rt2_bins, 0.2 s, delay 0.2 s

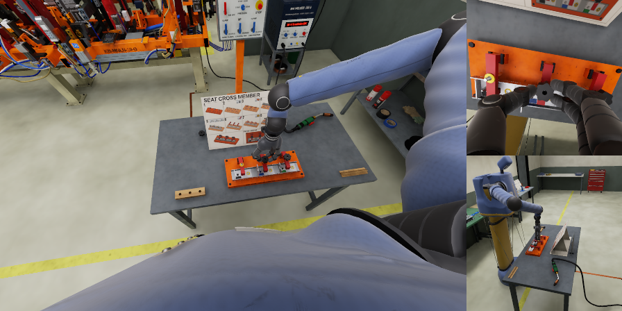R 536 -234 108, 0 0 -100, 12 -99 0, 24, tips 0 -25 176, 15 20 177, -15 22 177. Base. Head -8 58. Camera 125 -17 842, 52 -7 -85, -14 -99 0

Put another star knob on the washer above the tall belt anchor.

0 128 127 128 128 128 55 239 128 128 128 128 128 128 128 128 128 128 128 128 128 128
